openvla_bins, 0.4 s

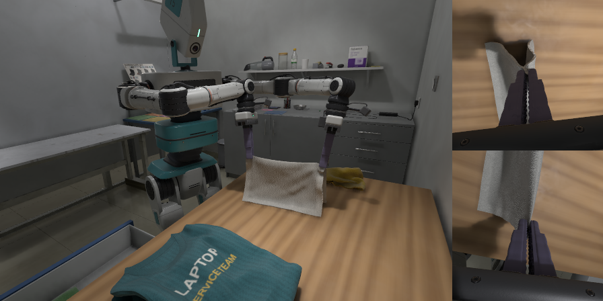R 93 19 953, 9 99 10, -41 13 -90, 4. L 335 45 848, -15 97 21, -38 14 -91, 4. Base. Camera 1299, -3 -95 -31

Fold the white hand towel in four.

110 104 86 114 108 126 0 119 96 108 115 107 127 0 128 128 128
